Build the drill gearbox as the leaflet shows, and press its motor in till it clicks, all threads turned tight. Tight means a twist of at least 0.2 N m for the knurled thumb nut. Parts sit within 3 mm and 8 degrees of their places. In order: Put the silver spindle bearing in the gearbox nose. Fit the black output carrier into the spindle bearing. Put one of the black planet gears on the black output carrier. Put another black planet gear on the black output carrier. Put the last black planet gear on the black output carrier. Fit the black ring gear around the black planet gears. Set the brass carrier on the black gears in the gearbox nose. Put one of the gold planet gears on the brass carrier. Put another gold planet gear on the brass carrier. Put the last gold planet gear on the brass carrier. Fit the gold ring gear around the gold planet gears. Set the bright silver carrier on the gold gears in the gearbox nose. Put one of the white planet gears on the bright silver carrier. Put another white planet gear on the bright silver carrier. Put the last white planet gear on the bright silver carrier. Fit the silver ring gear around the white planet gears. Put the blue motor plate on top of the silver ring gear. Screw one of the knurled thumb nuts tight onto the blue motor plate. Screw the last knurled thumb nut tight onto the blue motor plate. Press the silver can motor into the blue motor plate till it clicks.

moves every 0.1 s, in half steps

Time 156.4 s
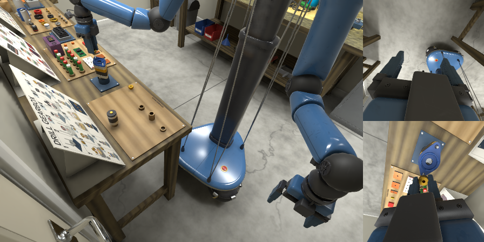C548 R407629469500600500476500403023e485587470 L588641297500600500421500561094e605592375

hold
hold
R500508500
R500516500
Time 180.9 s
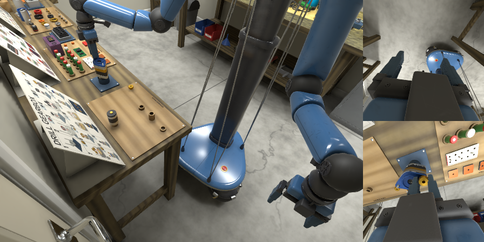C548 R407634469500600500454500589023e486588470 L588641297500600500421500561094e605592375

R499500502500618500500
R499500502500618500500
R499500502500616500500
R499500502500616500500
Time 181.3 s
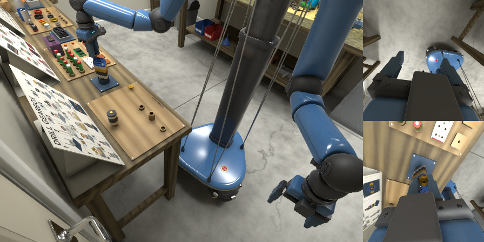C548 R407634469500600500541500591023e486588470 L588641297500600500421500561094e605592375

R499500502500618500500
R499500502500618500500
R499500502500616500500
R499500502500616500500
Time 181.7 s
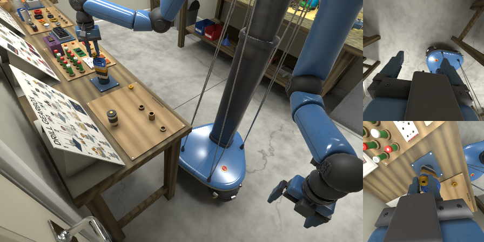C548 R407634469500600500597500525023e486588470 L588641297500600500421500561094e605592375

R499500502500618500500
R499500502500618500500
R499500502500616500500
R499500502500616500500
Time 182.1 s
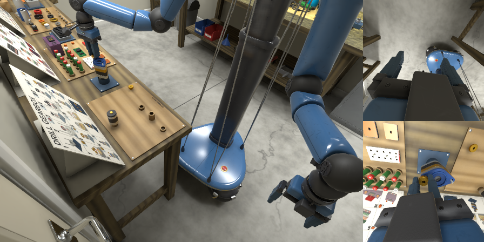C548 R407634469500600500579500439023e486588470 L588641297500600500421500561094e605592375

R499500502500618500500
R499500502500614500500
R499500502500576500500
R499500502500530500500
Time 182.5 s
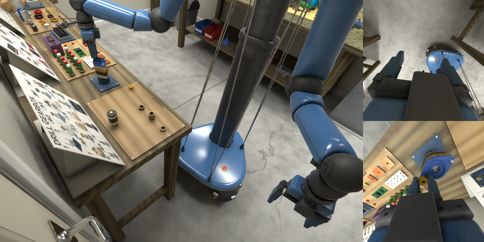C548 R407634469500600500524500403023e486588470 L588641297500600500421500561094e605592375

hold
hold
R499500502500498500510
R499500502500498500509
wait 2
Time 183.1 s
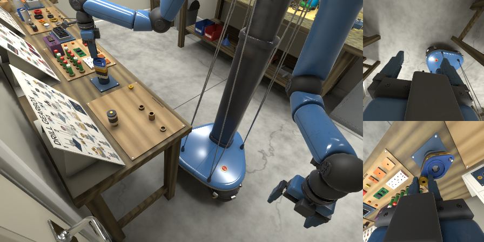C548 R407634469500600500523500403029e486588470 L588641297500600500421500561094e605592375

hold
hold
R502500499500496500500
R502498499500460500500
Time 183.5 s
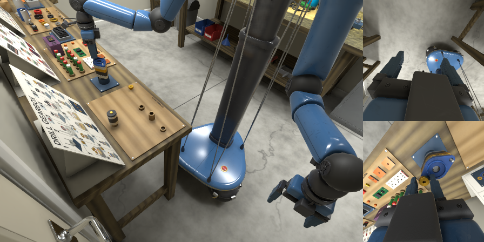C548 R407635469500600500529500404032e486588470 L588641298500600500421500561094e605592375

R500498500500416500500
R500500500500394500500
R500500500500388500500
R500500500500386500500
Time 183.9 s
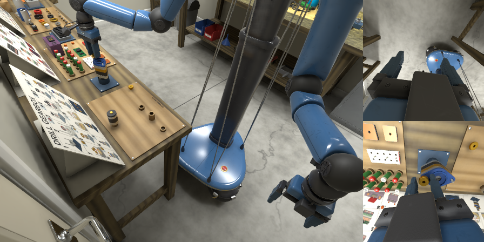C548 R407634469500600500589500455032e486588470 L588641297500600500421500561094e605592375

R500500500500388500500
R500500500500388500500
R500500500500388500500
R502498501500388500500
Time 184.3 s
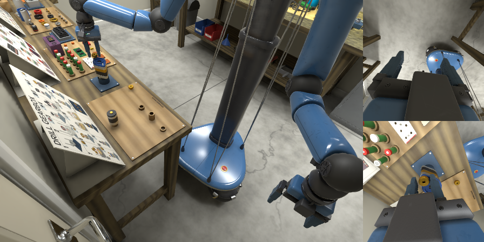C548 R407635469500600500592500538032e486588470 L588641297500600500421500561094e605592375

R502498501500388500500
R500500500500388500500
R500500500500388500500
R500500500500386500500
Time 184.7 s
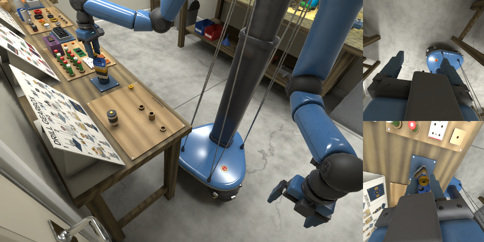C548 R407634469500600500541500591032e486588470 L588641297500600500421500561094e605592375

R500500500500386500500
R500500500500388500500
R499500502500388500500
R501500502500388500500
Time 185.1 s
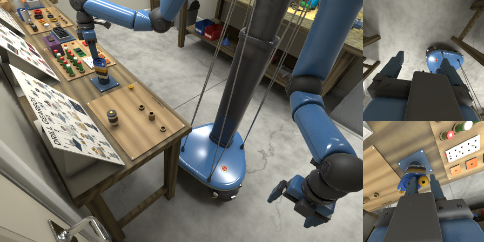C548 R407635469500600499447500585032e486588470 L588641297500600500421500561094e605592375

R500498500500390500500
R500498500502426501500
R500500500502472501500
hold
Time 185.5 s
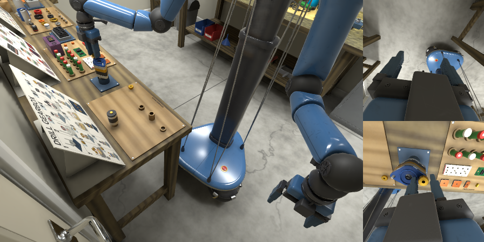C548 R407635469500600500416500554032e486588470 L588641297500600500421500561094e605592375

hold
R500498500500500500478
hold
hold
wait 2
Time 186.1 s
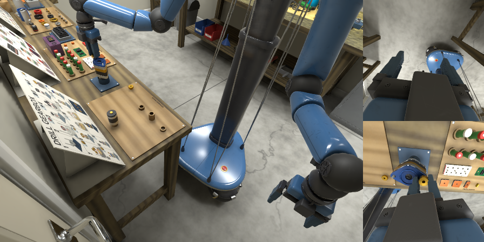C548 R407634469500600500416500554024e486588470 L588641297500600500421500561094e605592375

hold
R500500500500504500500
R500500500500540500500
R500500500500584500500
R500500500500604500500
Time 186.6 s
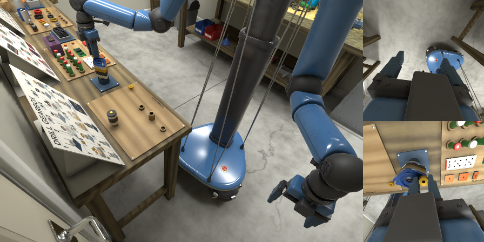C548 R407634469500600500430500571023e486588470 L588641297500600500421500561094e605592375

R500500500500610500500
R499500502500612500500
R499500502500612500500
R499500502500612500500
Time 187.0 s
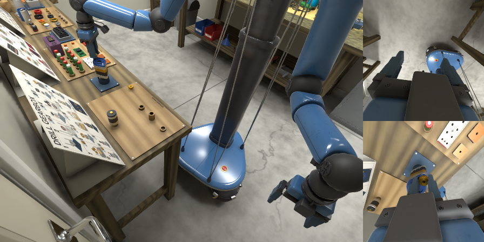C548 R407634469500600500517500598023e486588470 L588641297500600500421500561094e605592375

R499500502500612500500
R499500502500610500500
R499500502500610500500
R499500502500602500500
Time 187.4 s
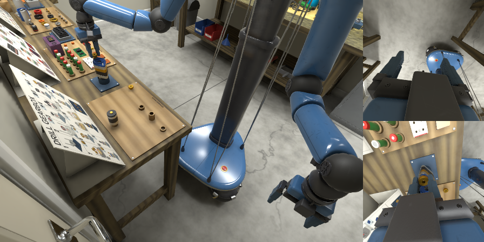C548 R407635469500600500579500561023e486588470 L588641297500600500421500561094e605592375

R499500502500590500500
R502500501500574500500
R501500498500556500500
R501500498500534500500
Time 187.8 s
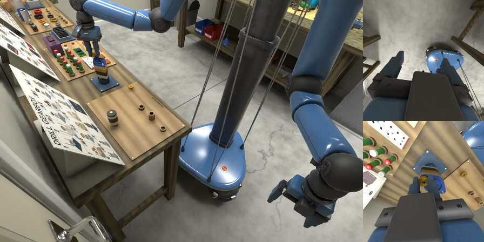C548 R407635469500600500600500499022e486588470 L588641298500600500421500561094e605592375

R500500500
hold
R500500500500504500500
hold
hold
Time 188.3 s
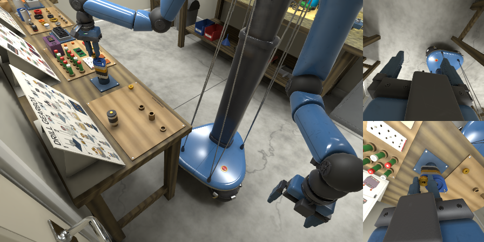C548 R407635469500600500600500493022e486588470 L588641297500600500421500561094e605592375

R500500500500530500500
R500500500500554500500
R500500500500556500500
R500500500500546500500
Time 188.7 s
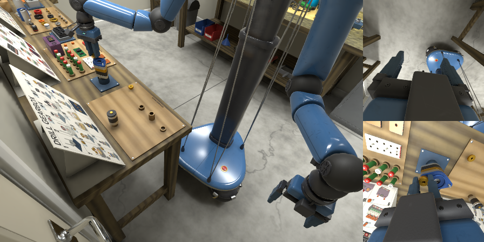C548 R407635469500600500594500466023e486588470 L588641297500600500421500561094e605592375

R500500500500528500500
hold
hold
R500500500500502500512
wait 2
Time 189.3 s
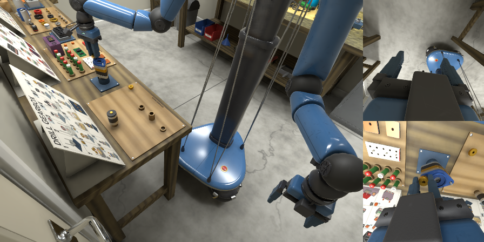C548 R407635469500600500589500455023e486588470 L588641297500600500421500561094e605592375

hold
hold
hold
R500496500
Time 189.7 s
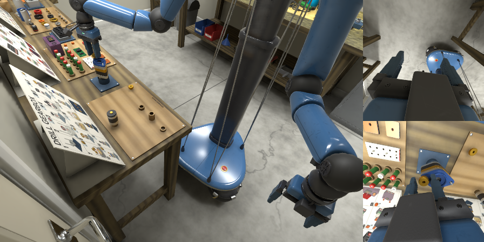C548 R407635469500600500589500454035e486588470 L588641297500600500421500561094e605592375

R502478501
R507460498500494500500
R529466488500468500500
R553484479500438500500
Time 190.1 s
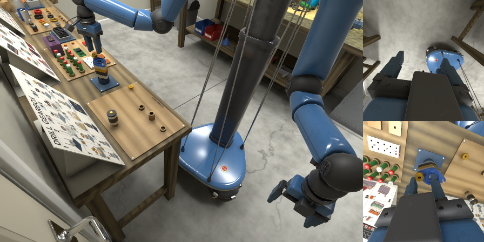C548 R411628467500600500595500470035e487589470 L588641297500600500421500561094e605592375

R570502471500418500500
R578516465500410500500
R580526464500408500500
R580534466500406500500
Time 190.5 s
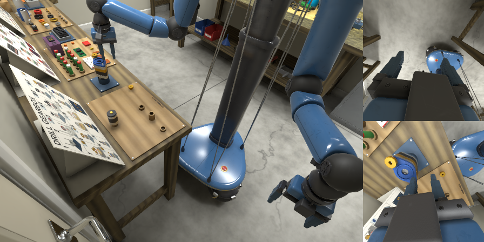C548 R428632459499600500592501538035e503594468 L588641297500600500421500561094e605592375

R580546466500406500500
R578560465501408498500
R575570468501412498500
R567572472498422499500
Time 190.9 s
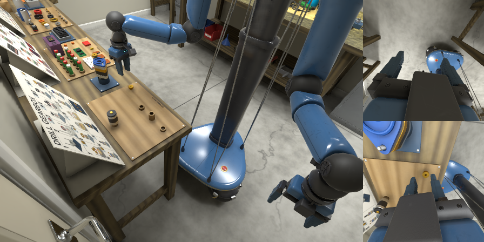C548 R445646452500600500547500588035e521597469 L588641297500600500421500561094e605592375

R543564482498448499500
R519550491500476500500
R505526497500492500500
R500508500
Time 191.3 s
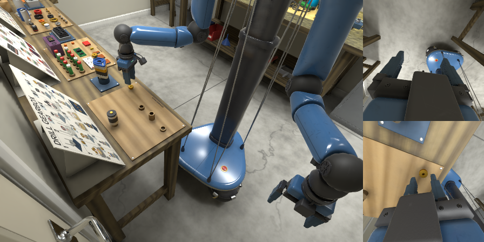C548 R450655450500600500530500595035e527597471 L588641297500600500421500561094e605592375

hold
hold
R502510501
R500524500
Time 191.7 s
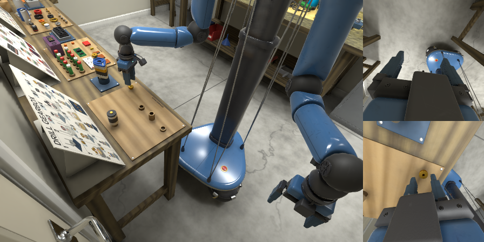C548 R450656450500600500530500595035e527597471 L588641297500600500421500561094e605592375

R500528500
R500528500
R500526500
R500522500
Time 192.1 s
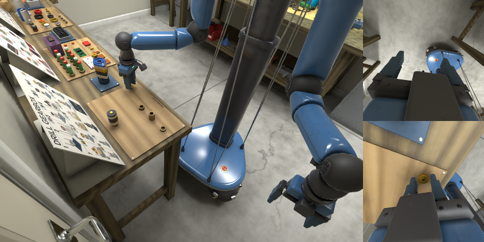C548 R450663450500600500530500595035e527597471 L588641297500600500421500561094e605592375

R500512500
hold
hold
R500500500500500500475
hold
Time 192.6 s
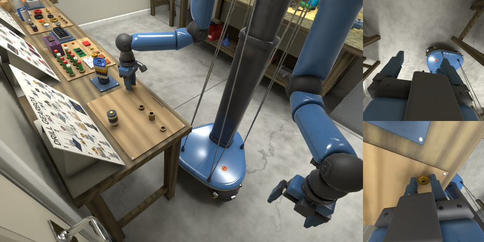C548 R450664450500600500530500595035e527597471 L588641297500600500421500561094e605592375

hold
hold
hold
hold
R500494500
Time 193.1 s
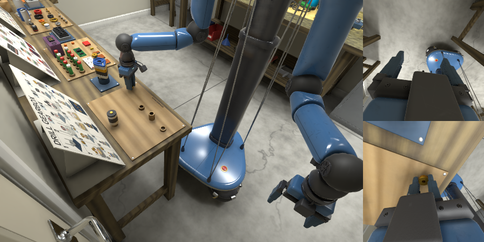C548 R450664450500600500530500595023e527597471 L588641297500600500421500561094e605592375

R498476501500494500500
R496458501500484500500
R487446502500456500500
R476444503500426500500
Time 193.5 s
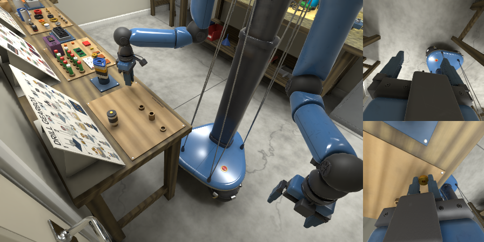C548 R448656451500600500513500599023e526597471 L588641297500600500421500561094e605592375

R472450504500410500500
R471458506501408498500
R471462506500408500500
R471464506500406500500
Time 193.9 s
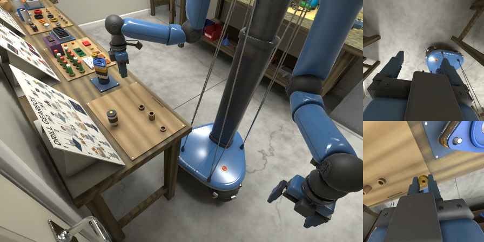C548 R443647451500600499454501589023e519597469 L588641297500600500421500561094e605592375

R472464504502406501500
R470464503502408501500
R472464504500408500500
R471466506500406500500
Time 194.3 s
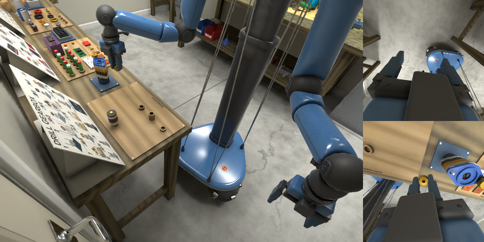C548 R435638452500600500404500528023e512596468 L588641297500600500421500561094e605592375

R471466506500406500500
R472468504500408500500
R472470504499408502500
R472470504499408502500
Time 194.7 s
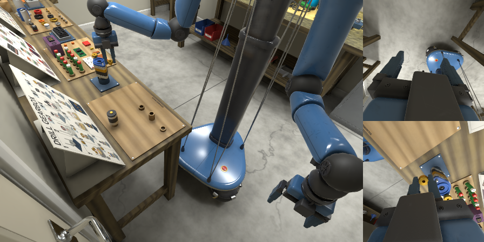C548 R429631453500600500409500458023e505595467 L588641297500600500421500561094e605592375

R472472504501406502500
R469474505501408504500
R472480504501412502500
R476492503502420501500
